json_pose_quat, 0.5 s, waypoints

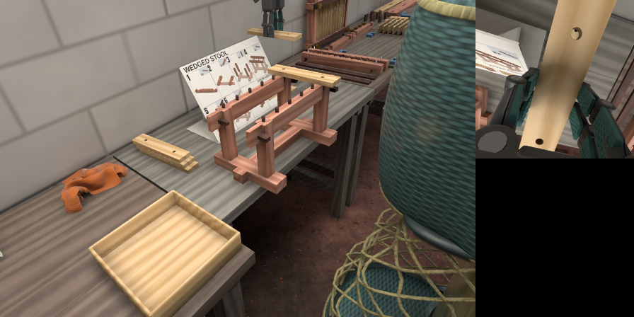R 795 -433 1073, 0 0 -100, -9 -100 0, 51. Base. Camera 37 747 1438, 54 -61 -59, -79 -60 -10
{"arm": {"position": [0.795, -0.433, 1.073], "rotation": [0.001, -0.999, 0.044, -0.002], "gripper": 0.051}, "base": [0.000, 0.000, 0.000]}

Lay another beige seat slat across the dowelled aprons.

{"arm": {"position": [0.736, -0.344, 1.131], "rotation": [0.001, -0.999, 0.044, 0.000], "gripper": 0.042}}
